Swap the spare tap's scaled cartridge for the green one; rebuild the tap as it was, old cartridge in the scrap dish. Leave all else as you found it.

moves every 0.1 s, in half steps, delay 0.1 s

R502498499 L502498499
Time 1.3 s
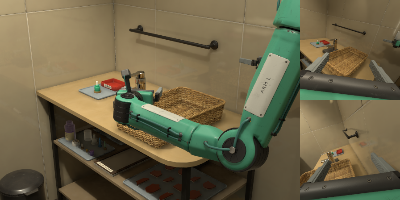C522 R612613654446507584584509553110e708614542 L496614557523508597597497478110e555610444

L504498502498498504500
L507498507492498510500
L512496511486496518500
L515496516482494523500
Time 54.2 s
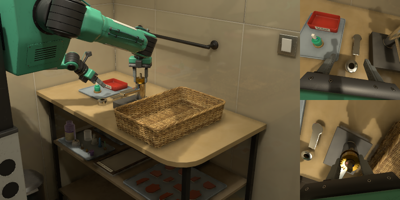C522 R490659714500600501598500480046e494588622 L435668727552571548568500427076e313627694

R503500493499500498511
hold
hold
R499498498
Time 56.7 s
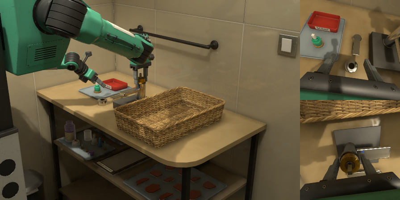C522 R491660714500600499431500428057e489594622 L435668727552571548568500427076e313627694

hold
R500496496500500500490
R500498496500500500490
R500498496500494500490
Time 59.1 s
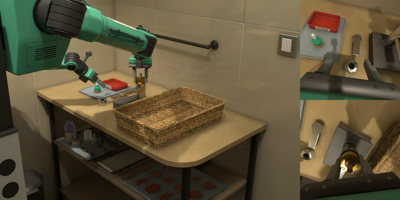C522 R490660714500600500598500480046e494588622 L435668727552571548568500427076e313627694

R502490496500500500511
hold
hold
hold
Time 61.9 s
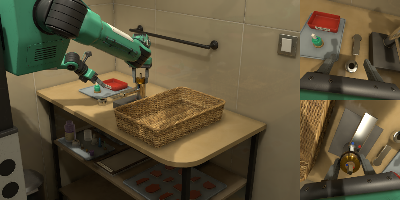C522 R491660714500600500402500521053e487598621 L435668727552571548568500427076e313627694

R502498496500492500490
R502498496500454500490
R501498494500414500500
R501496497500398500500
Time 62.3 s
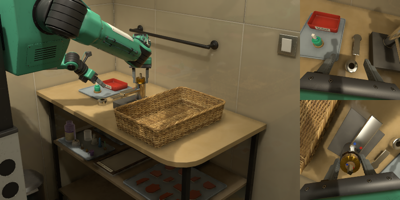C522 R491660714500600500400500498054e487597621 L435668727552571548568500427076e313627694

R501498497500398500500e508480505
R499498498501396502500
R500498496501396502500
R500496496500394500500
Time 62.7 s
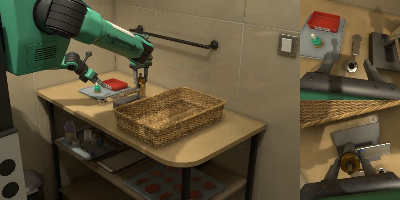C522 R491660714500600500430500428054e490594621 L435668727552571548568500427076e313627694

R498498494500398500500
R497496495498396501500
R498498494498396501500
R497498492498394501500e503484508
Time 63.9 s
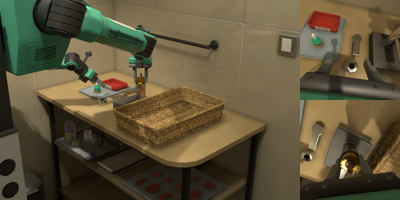C522 R491660715500600501598500480046e493589622 L435668727552571548568500427076e313627694

hold
hold
hold
R502490492498500501511
hold
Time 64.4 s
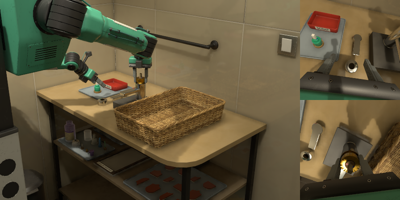C522 R491660715500600501598500481046e494589622 L435668727552571548568500427076e313627694

hold
R500496496500502500500
R499498498500508500500
R499500498500544500500e494498506
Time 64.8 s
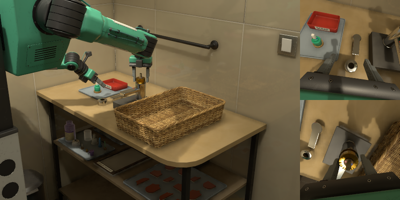C522 R491659714500600500598500480057e494588621 L435667727552571548568500427076e313627694

R498500497500584500500
R498498497500600500500
R500500496500604500500
R500500496499604498500
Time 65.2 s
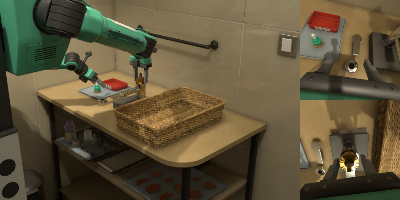C522 R491659714500600500568500427057e493589622 L435668727552571548568500427076e313627694

R499500498501602497500e490506506
R499500498502602499500
R500498496502604499500
R500498496500604500500
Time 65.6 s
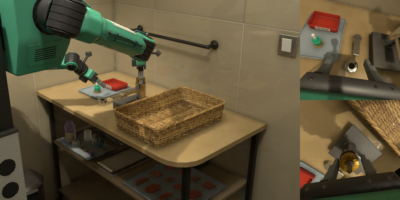C522 R491660714500600500497500400057e492592621 L435668727552571548568500427076e313627694

R500500496500604500500
R499500498500604500500e487504506
R499500498500604500500
R498500497499604498500
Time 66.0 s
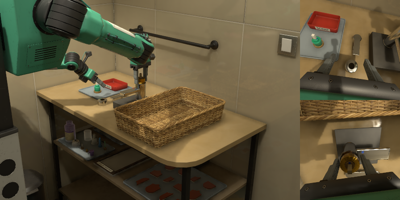C522 R491660714500600500427500431057e490594621 L435667727552571548568500427076e313627694

R500500496499604498500
R501498497502604499500
R500500496502598499500
R500500496500560500500e495500503
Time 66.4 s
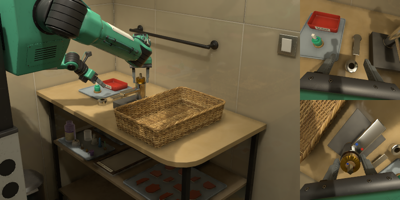C522 R491661714500600500401500512057e487598621 L435668727552571548568500427076e313627694

R501496497500520500500
R501496497
hold
R500498496500498500460
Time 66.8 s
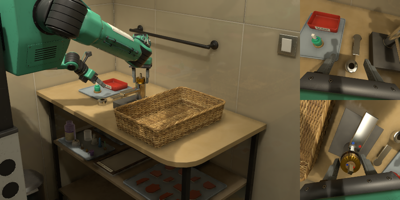C522 R491660714500600500402500521057e488597621 L435668727552571548568500427076e313627694

R500498496500500500460
R501498497500500500490
R501498497500498500490
R501498497500490500490
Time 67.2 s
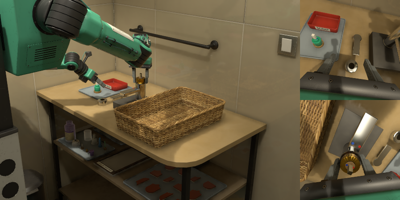C522 R491660714500600499402500521053e488597621 L435667727552571548568500427076e313627694

R501498497500454500500
R501498497500414500500
R501498497501396502500
R501496494501396502500
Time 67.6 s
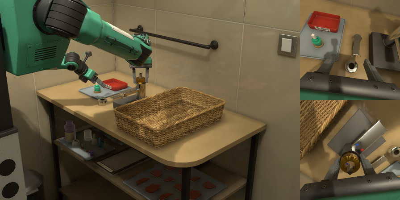C522 R491660714500600499402500479053e488596622 L435668727552571548568500427076e313627694

R501496494500394500500
R500496496500394500500
R494496499501392502500e506482506
R496498498501396502500
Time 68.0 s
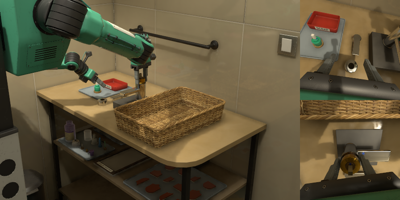C522 R491660714500600500454500411054e490593622 L436668727552571548568500427076e313627694

R497498495501396502500
R498496494498398501500
R496496493498394501500
R498498494498396501500
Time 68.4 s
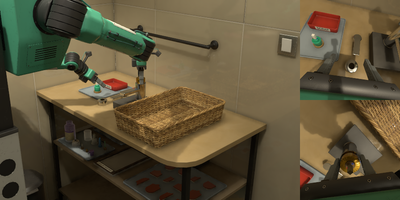C522 R491660715500600500521500402051e491592622 L435668727552571548568500427076e313627694

R500500493500394500490e503486505
R500500493500396500490
R501500494498396501490
R501500494498404501500
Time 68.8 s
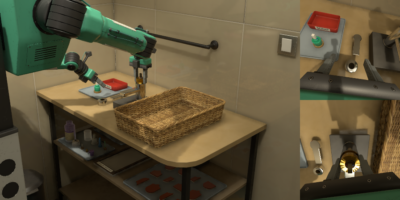C522 R491660715500600500584500446046e493589622 L435668727552571548568500427076e313627694

R500496493500440500500
R501492494
R501490494
hold
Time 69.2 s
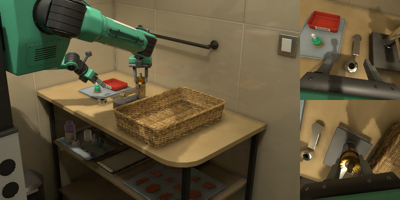C522 R491659715500600500598500480046e493588622 L435668727552571548568500427076e313627694

R501496494500500500500
hold
hold
R500472496
R501446494500502500500
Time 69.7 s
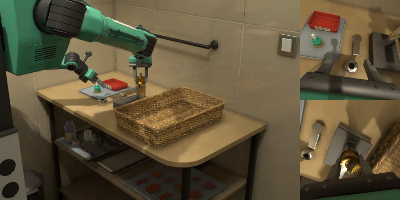C522 R491659714500600500598500480046e494588622 L435668727552571548568500427076e313627694

R507436481500506500500
R514446463500510500500e543480471
R527466434500514500500
R538486410499518503500 L502494496500500500532
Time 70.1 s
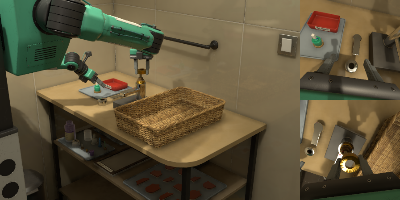C522 R493647709501600501597499475046e501584618 L435668727552571548568500427076e313627694

R544498397499522503500 L515480486
R543498395498522501500 L528462477
R543498395500522500500 L544444468502500499500
R542498398500522500500 L553432460
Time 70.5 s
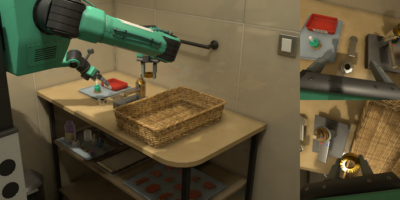C522 R504646685500600501591500459046e518587593 L441660723552570548568499427108e319629695

R541498401498522501500e540498409 L558426457e575522500
R538498407498522501500 L559428458503500501500e582520498
R530498427498516501500 L565432461e590516500
R520498449500510500500 L573442466e599512499
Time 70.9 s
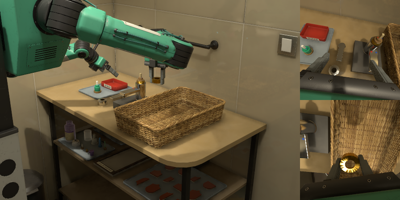C522 R512646666500600500584500446046e525586574 L455645714552570549568500427108e336633695

R510498475500506500500 L584458473e606508495
R502498492 L593476482502500499500e604504493
L593492491e596498491
R497498499 L586502498e583494490
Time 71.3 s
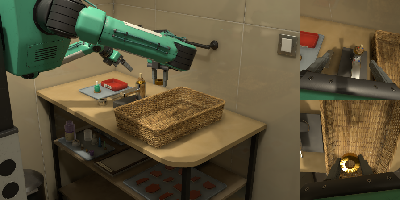C522 R514646663500600500582500443046e526586570 L472639710552569549568500427108e354634694

L568504500e565494490
L547504499
L522500501
L503498501
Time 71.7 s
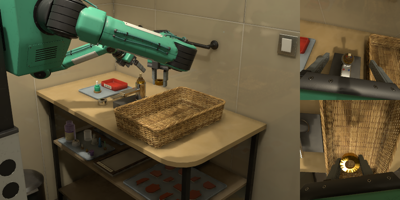C522 R514646663500600500582500443046e526586570 L486640710552570549568501427108e368633692

hold
hold
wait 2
R498498501
R497498502 L496500500
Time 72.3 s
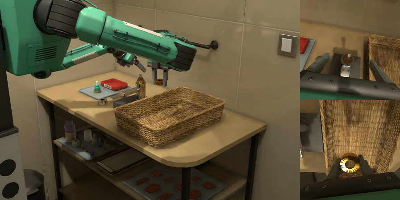C522 R514646663500600500582500443046e526586570 L486640711553569549568500427108e369632692

hold
R497498499
hold
hold
L504512507499500498460
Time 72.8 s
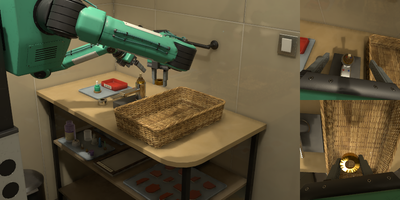C522 R514646663500600500582500443046e526586571 L486641711553569549568500427108e369632692

L511526514499500498460
L516536518500500500460
L519536519500500500460
L517530515500500500471
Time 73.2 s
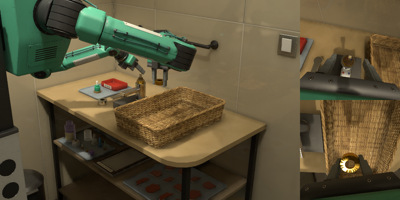C522 R514646663500600500582500443046e526586571 L488646713553569549568500427065e369632692

L512522511
L506510506
hold
hold
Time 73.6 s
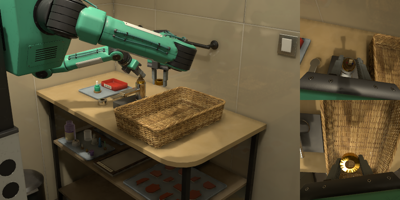C522 R514646663500600500582500443046e526586571 L491652716553570549568500427036e371632692

L497496499500500500464
hold
hold
hold
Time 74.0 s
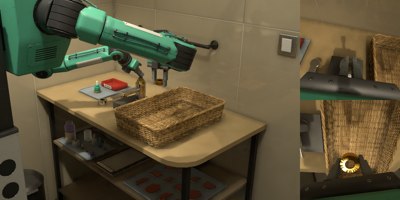C522 R514646663500600500582500443046e526586571 L491651716553570549568500427008e371632692

L497496499
L497484499
L497470499
L497456499
L497450499
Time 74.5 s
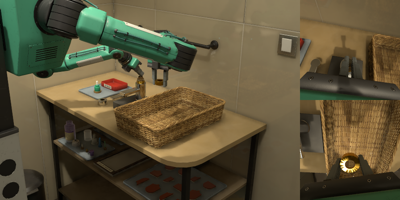C522 R514646663500600500582500443046e526586571 L491649716552571548568500427008e371632693

L496456498e511494503
L495460496
hold
L501500502
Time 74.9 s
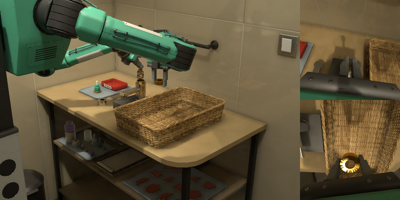C522 R514645663500600500582500443046e526586571 L491640716553569549568500427008e373630694

hold
L497500499
hold
hold
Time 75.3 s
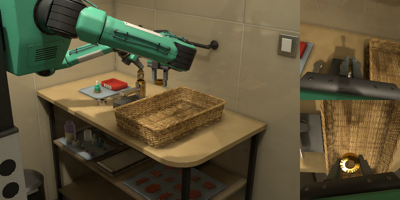C522 R514646663500600500582500443046e526586571 L491641716553570549568500427008e373630694

L478496514
L456496532
L436496552
L426498566e430494528
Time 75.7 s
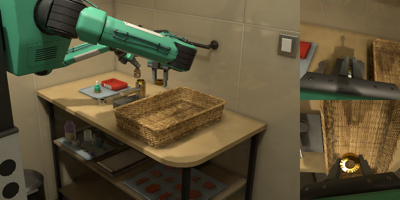C522 R514646663500600500582500443046e526586571 L485641721553570549568500427008e368630696

L429504575
L439510583502498499500
L450516590502496499500
L458520595500494500500e466484521
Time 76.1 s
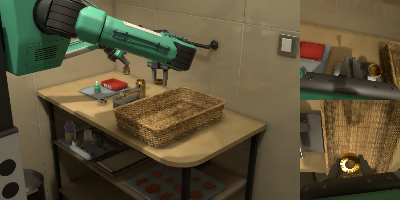C522 R513646663500600500582500443046e526586571 L471642738553569550569500427008e353627703

L462520597500494500500e477484519
L463520594500494500500e480482520
L463520594e482480521
L463522594502496499500e487480520
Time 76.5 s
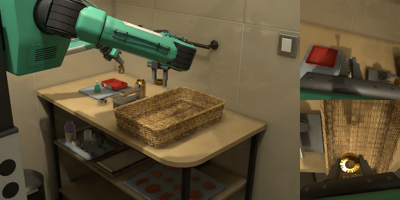C522 R514646663500600500582500443046e526586571 L463648760550570551572500430008e346624707

L461524596502494499500e493482519
L460528591500494500500e496484517
L462540578500496500500e500488512
L465548565e502494506
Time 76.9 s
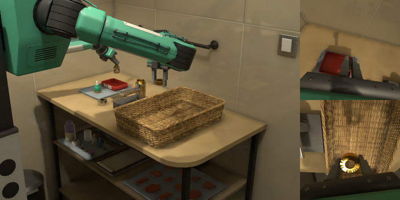C522 R513646663500600500582500443046e526586571 L453656782549570553574500433008e342619712

L471546544
L478536526
L488518507
hold
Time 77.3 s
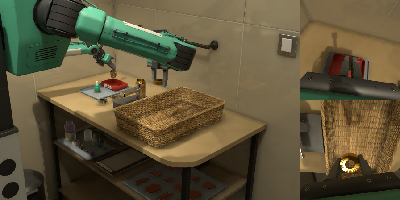C522 R513646663500600500582500443046e526586571 L449665789549569553574500433008e341619712

hold
L501496497500498500500
hold
hold
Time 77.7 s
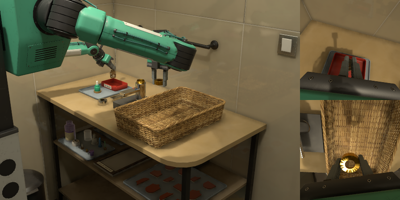C522 R513646663500600500582500443046e526586571 L449665789548570553574500433008e342619712

hold
hold
L500496496
L501496494
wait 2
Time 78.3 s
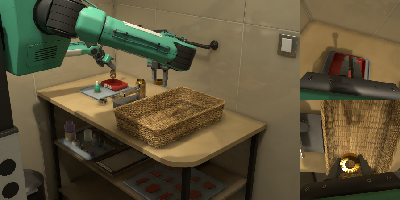C522 R513646663500600500582500443046e526586571 L449665789548570553575500433008e342619712

hold
L499516498
L499536498
L499548498
L499548498
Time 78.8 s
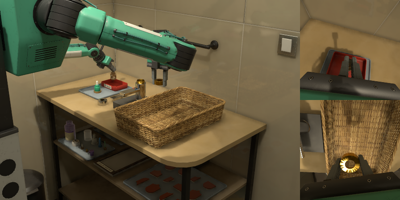C522 R513646663500600500582500443046e526586571 L449669789548570553574500433008e343620711

L498538497
L498522497
L499510498
L499502498500500500528
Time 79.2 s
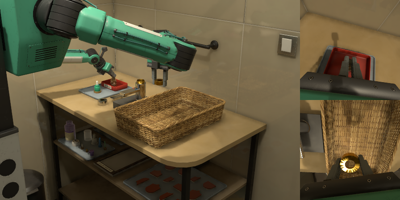C522 R514646663500600500582500443046e526586571 L449677789548570553574500433008e345622709

hold
hold
hold
L498494497
